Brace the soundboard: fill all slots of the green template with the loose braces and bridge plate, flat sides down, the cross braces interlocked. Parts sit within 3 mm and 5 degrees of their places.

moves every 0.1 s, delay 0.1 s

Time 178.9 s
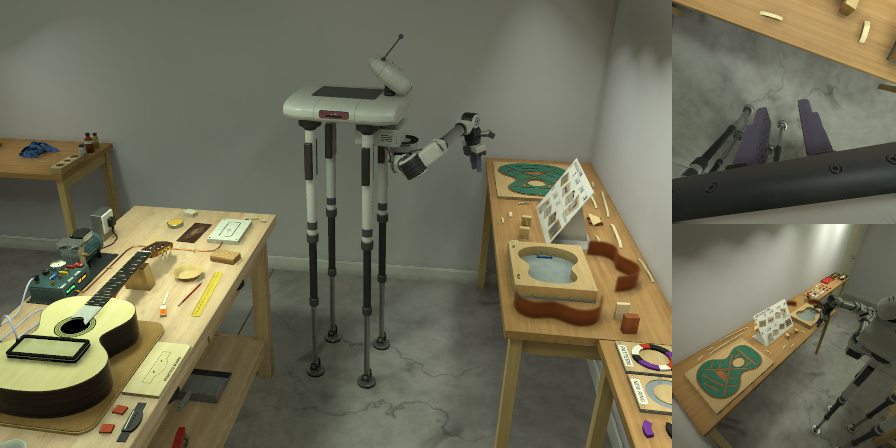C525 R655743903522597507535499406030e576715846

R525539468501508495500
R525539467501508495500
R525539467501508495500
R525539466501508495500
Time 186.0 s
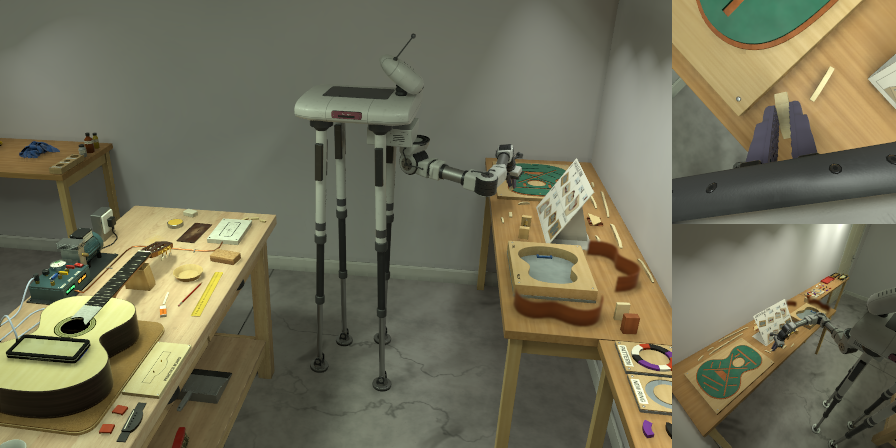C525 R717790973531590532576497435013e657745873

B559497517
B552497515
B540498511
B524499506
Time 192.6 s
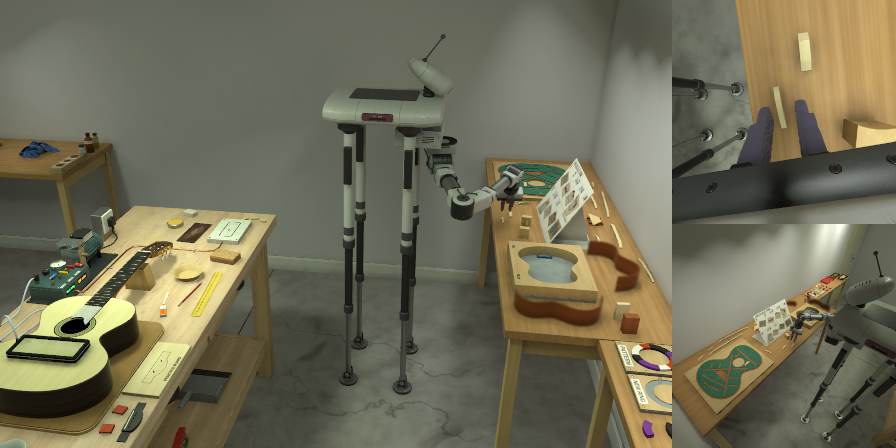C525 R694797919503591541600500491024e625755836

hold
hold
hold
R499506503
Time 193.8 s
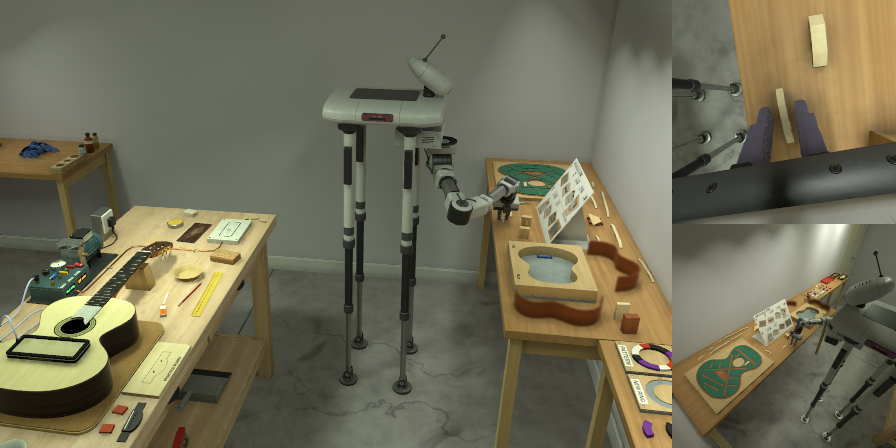C525 R692809923503591541600501490024e624761837

hold
R500500500500500500476
hold
hold
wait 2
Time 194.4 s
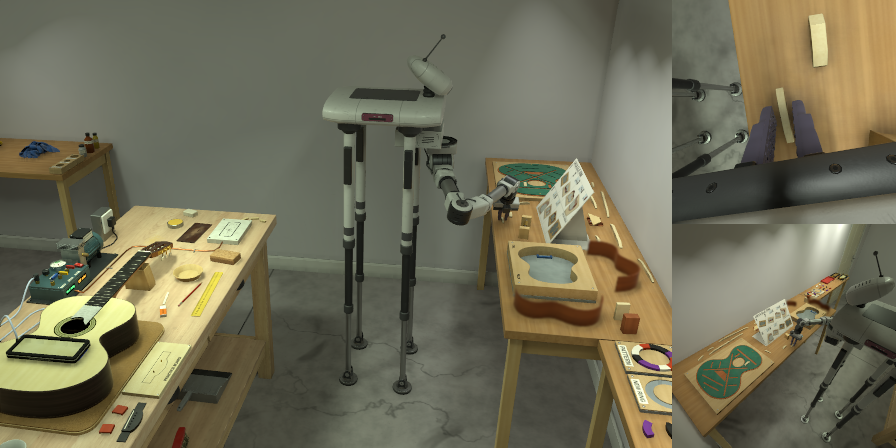C525 R692809923503591541600501490011e624761837

hold
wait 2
R500495500
R500486500
R502479507
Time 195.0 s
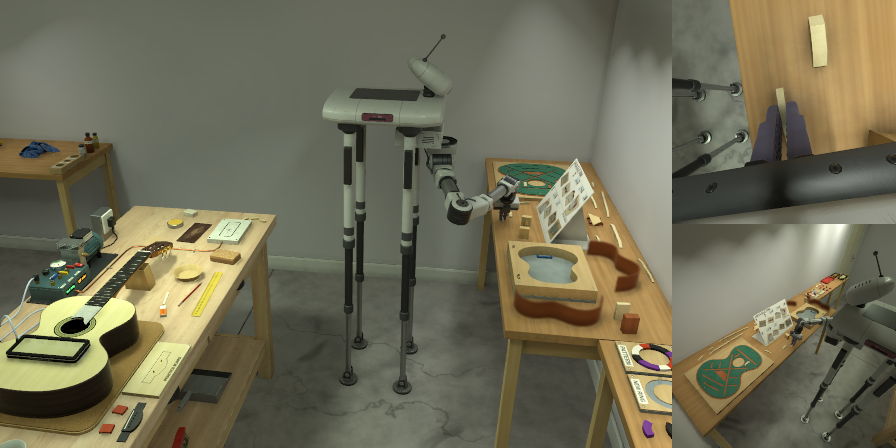C525 R692808923503591541600501490007e624760837

R506476521500502500500
R511480536500503500500e544495506
R514487547500504500500
R515493553501504500500
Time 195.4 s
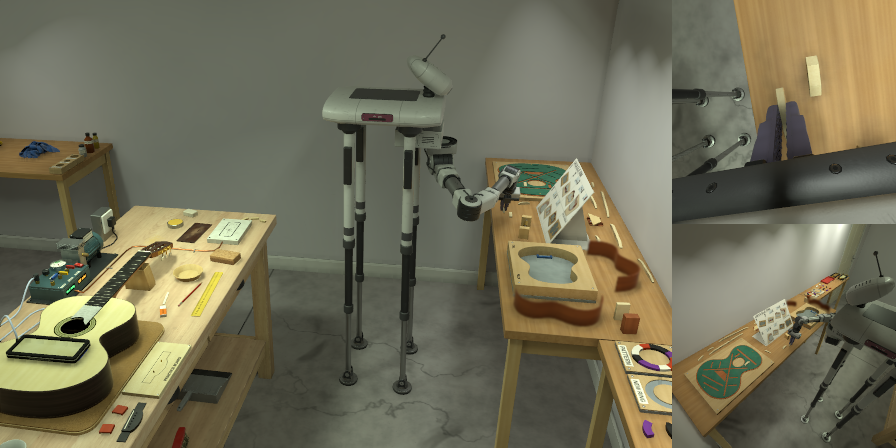C525 R695799932504592540599501488007e634756837

R516496555501504500500
R516498555501505499500
R516498555500505499500e559500533
R516498555500505499500
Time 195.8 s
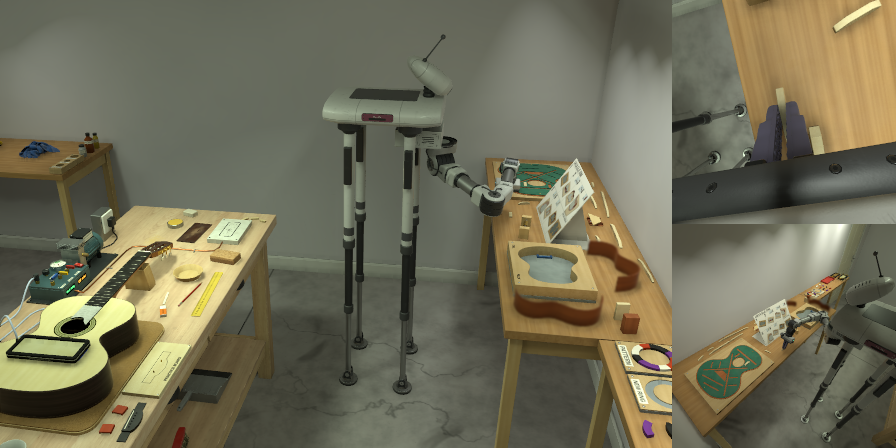C525 R701798954507591540598501481007e659755846

R516498555501506500500
R516499555501506500500
R516498555501507499500
R517497554500507499500
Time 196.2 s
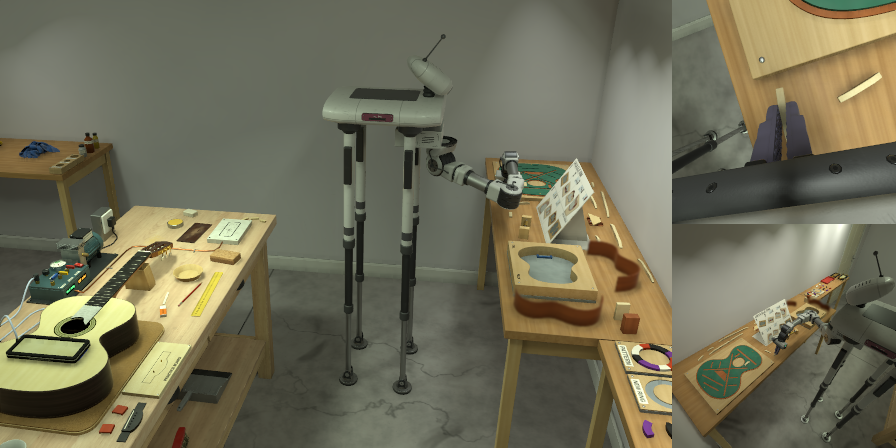C525 R707797976510591540597501474007e680755862

R517497554500508499500
R517496554500510500500e533497554
R517495554500511500500
R517494553501512500500
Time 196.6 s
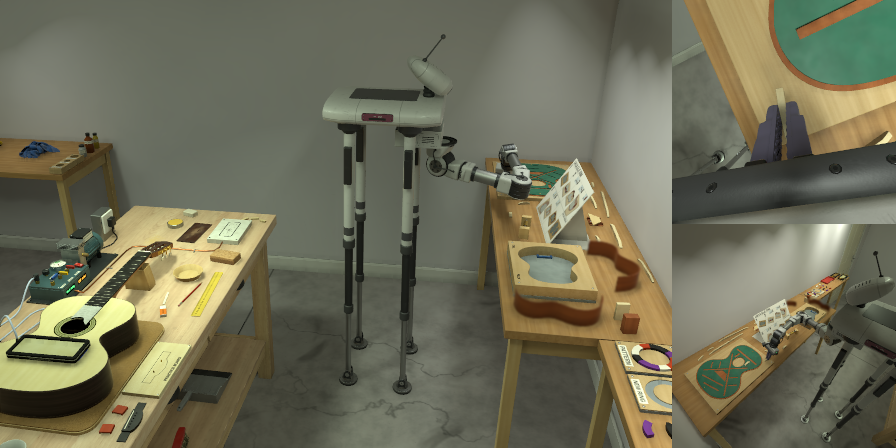C525 R714796998515591538593500462007e696752883

R518494553500512499500
R518495553500513499500
R519495554500514500500
R518497553501515500500
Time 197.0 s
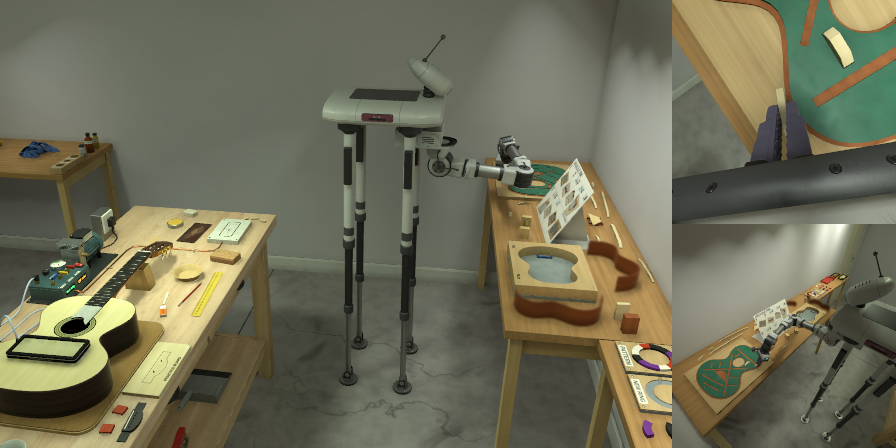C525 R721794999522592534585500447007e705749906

R518499553500514500500
R518501552500513499500
R518503553500513500500
R518505553500512500500
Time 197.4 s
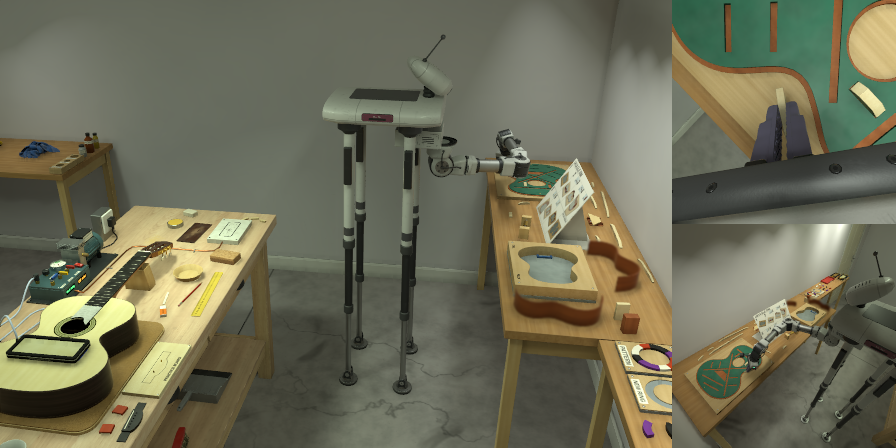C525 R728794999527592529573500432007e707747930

R518507552500511500500
R517509548500510499500
R515511543501509499500
R512511533501507499500
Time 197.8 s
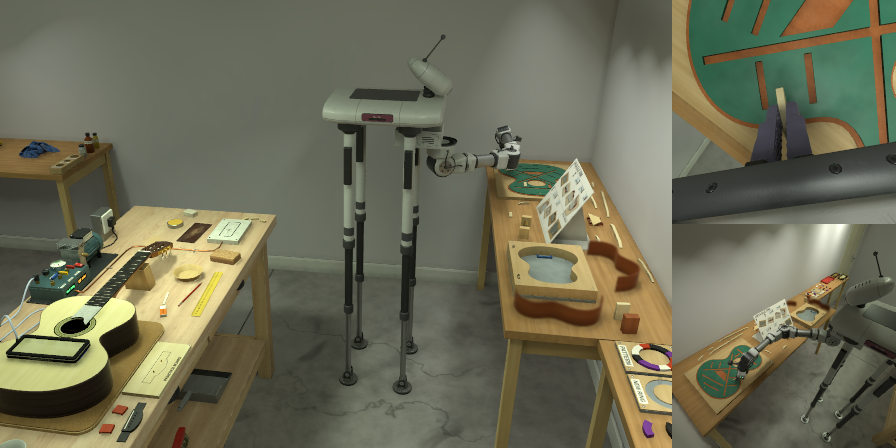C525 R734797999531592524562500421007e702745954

R509512523500504499500
R506510512500502499500
R503506505500501500500
hold
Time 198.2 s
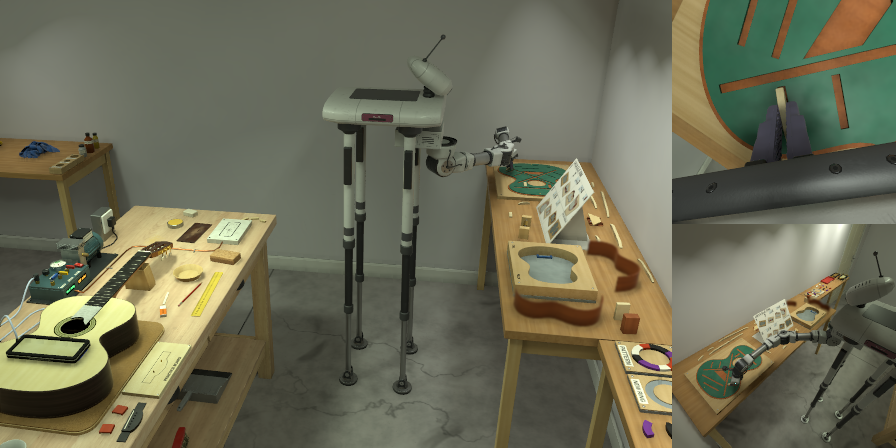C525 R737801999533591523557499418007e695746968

R500500500
hold
R500501500
R500504500
R500507499
R500508499500500499500
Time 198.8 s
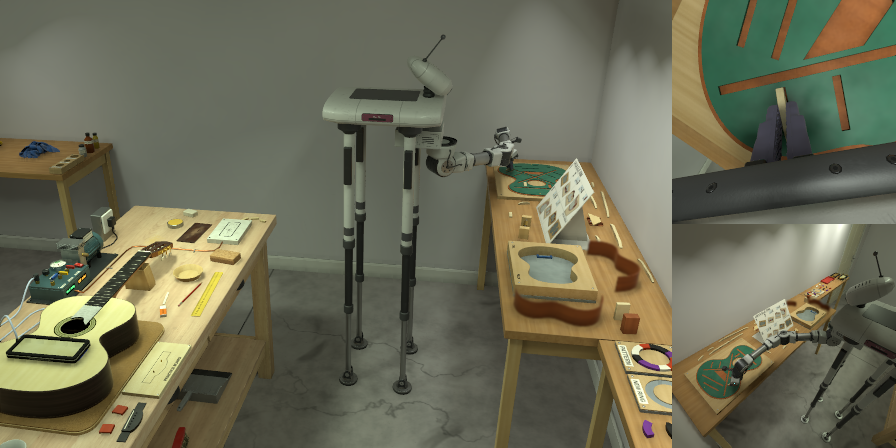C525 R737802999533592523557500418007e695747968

R500507499
R500504500
hold
hold
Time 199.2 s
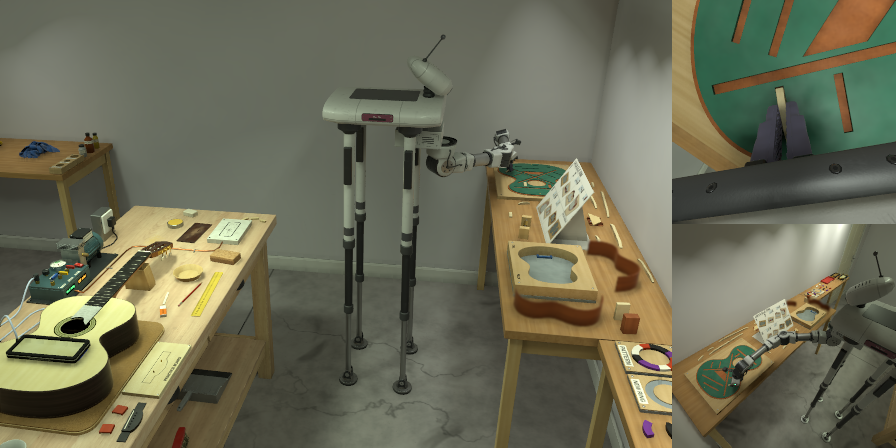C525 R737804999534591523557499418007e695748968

R500500500500500500517
hold
hold
hold
hold
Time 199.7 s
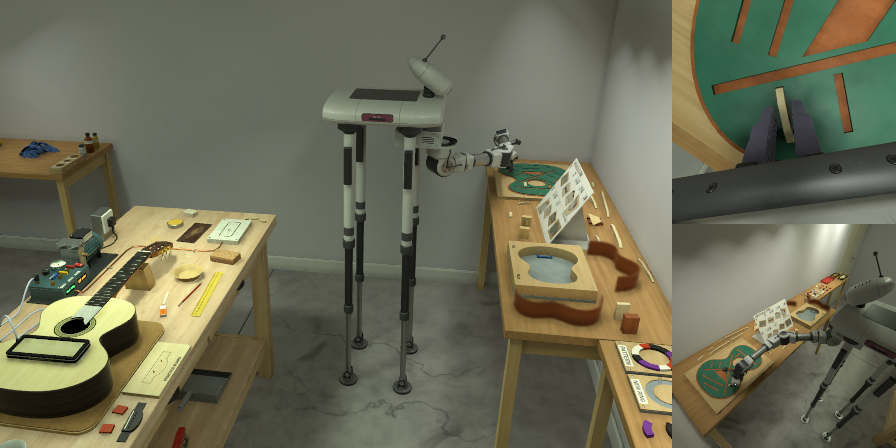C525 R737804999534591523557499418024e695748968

hold
R500495500
R500486500
R499478492500501500500
R497477477500504500500
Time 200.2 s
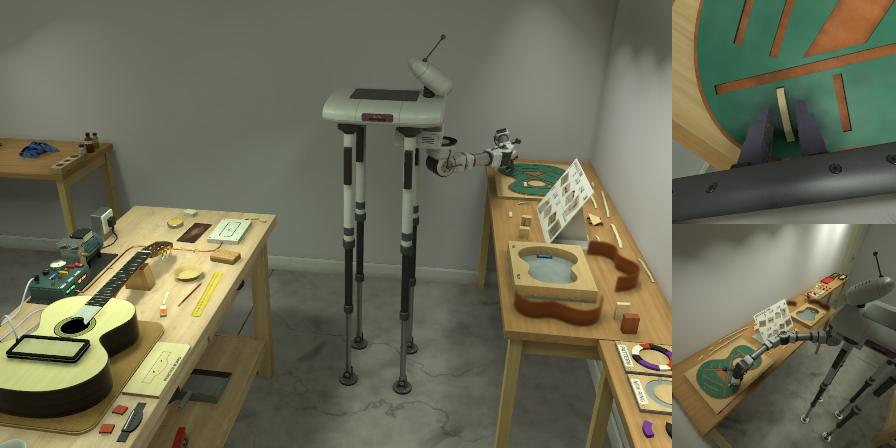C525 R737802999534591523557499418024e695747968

R497482460500507500500e518498459
R495491448500508500500e520501450
R494499443501510501500e518505445
R494503440500510500500
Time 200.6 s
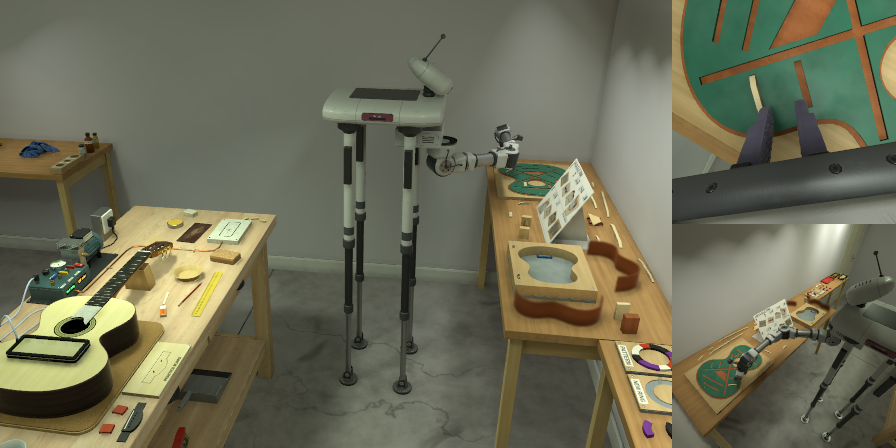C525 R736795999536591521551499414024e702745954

R494503440500511500500
R494505440500511500500
R494505440500513501500
R495504439499515501500
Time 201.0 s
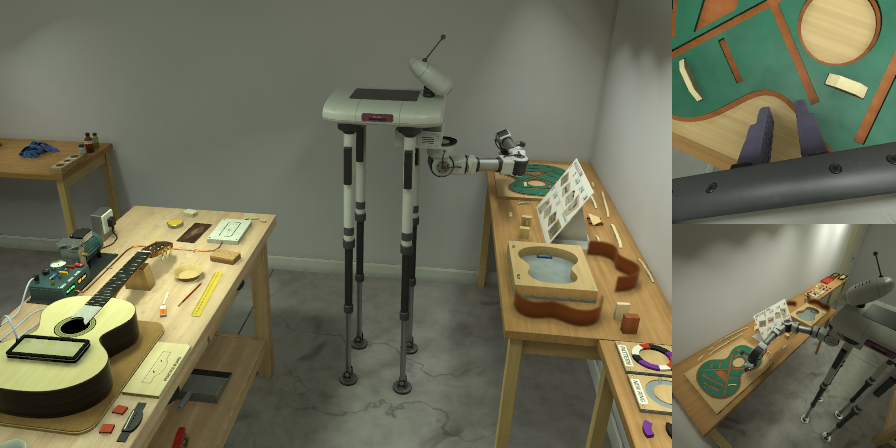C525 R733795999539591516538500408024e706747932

R494502440499515500500
R492500440499513500500
R491498440499510500500
R491498440499508500500
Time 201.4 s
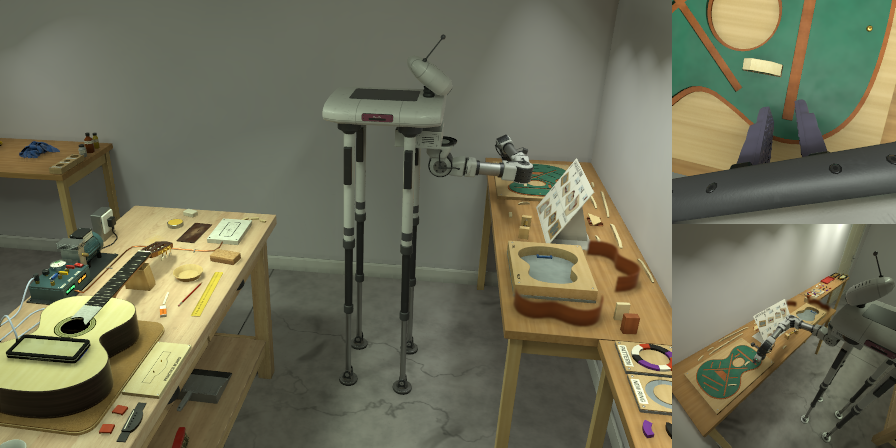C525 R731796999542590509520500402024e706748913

R491499441499507500500
R491500441500507500500e482506448
R492501444500506500500
R493503450500505500500
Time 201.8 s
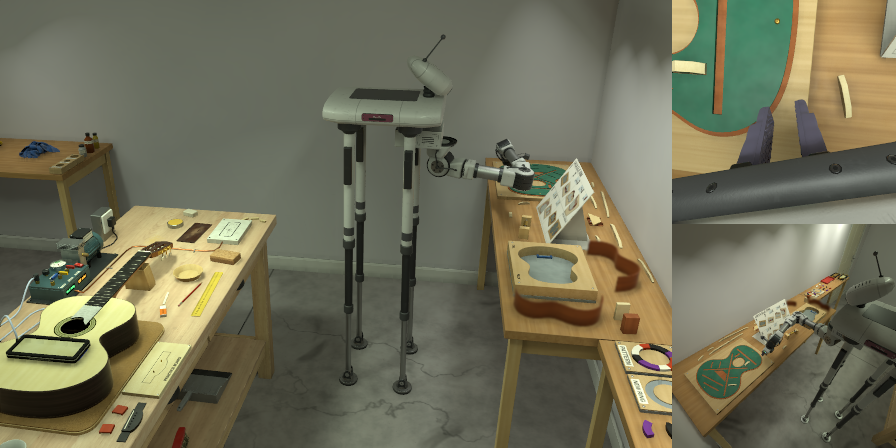C525 R727795985543590504510500401024e701748892

R496505460500504500500
R499507471
R501506483499502500500
R500504492
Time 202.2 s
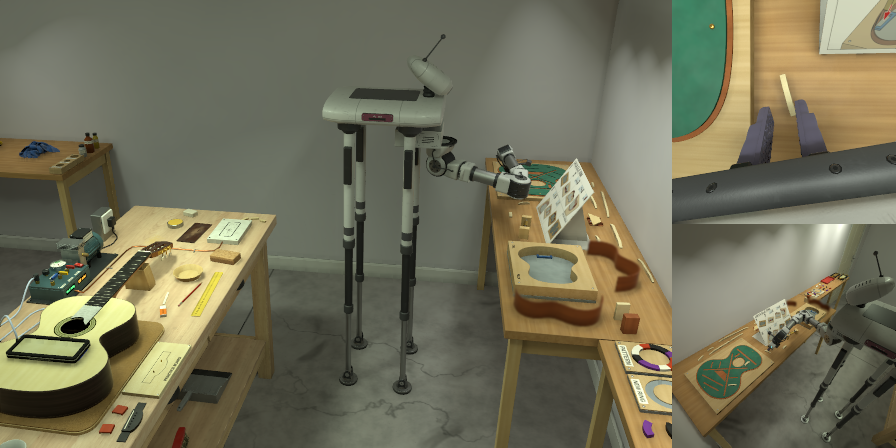C525 R725797968543590502504501400024e693750877

R500501498
R500500500500500500500
hold
R501501501
R503505503500497500500
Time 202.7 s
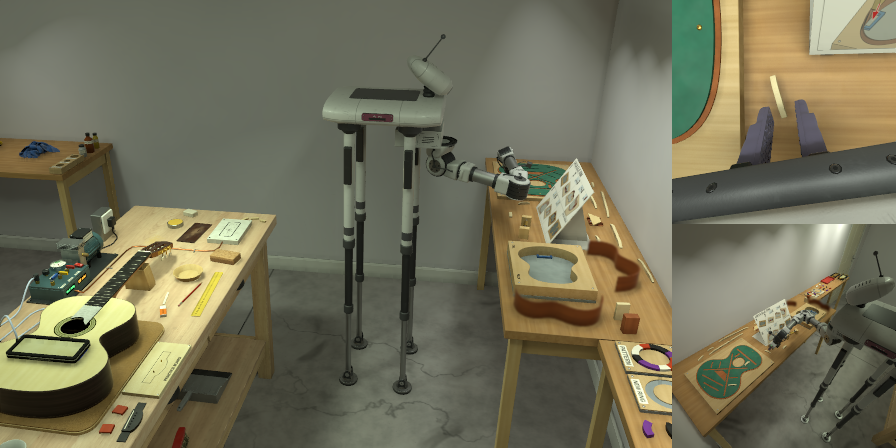C525 R725798967543590501504500400024e692751876

R506511505500495500500
R510519506500494500500
R512523505500496500500
R512522503
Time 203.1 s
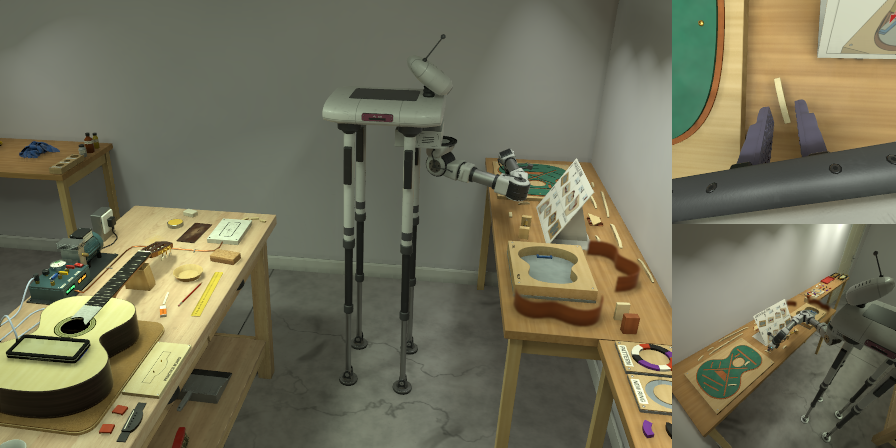C525 R728802968543590504509500400024e692752876

R509517502
R505510501
hold
hold
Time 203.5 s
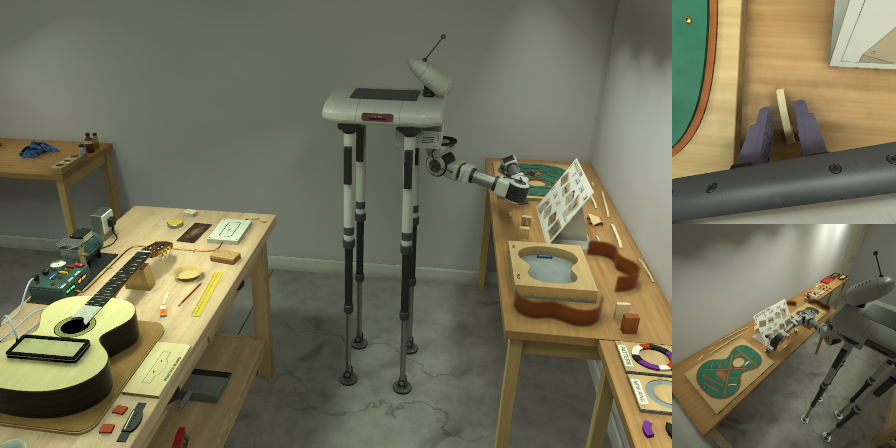C525 R731809969543590504511500401024e692755877

hold
R500500500500499500476
hold
R500500499500500500500
hold
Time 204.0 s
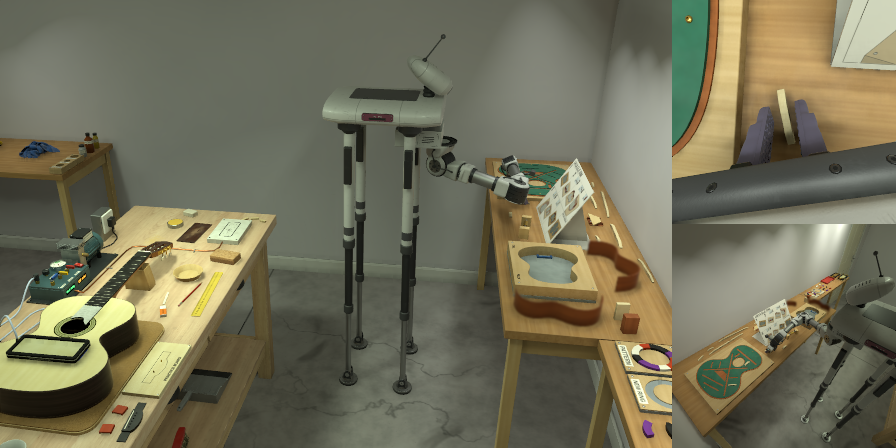C525 R731809969543590505511500401024e692755877

hold
hold
hold
hold
R500494501
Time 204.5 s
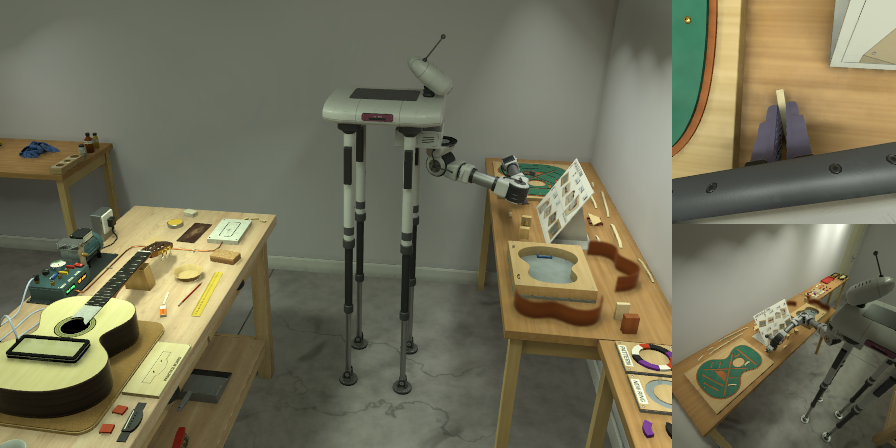C525 R731809969543590505511500401007e692755877

R500485501
R501476508500499500500
R503471520500498500500
R506473535500496499500
